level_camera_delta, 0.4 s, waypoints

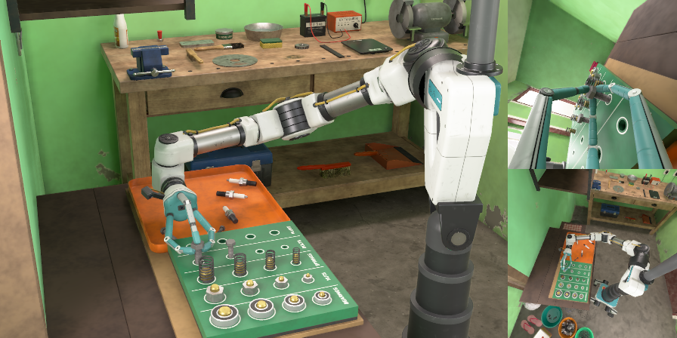R -122 740 1240, 31 13 -94, 1 99 14, 14, tips 0 -12 198, 11 7 199, -12 8 199. Base. Camera 825, 0 41 91, 100 1 0

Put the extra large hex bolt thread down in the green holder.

R500500500500500500501t500499500i501500500m499500500 B500500500
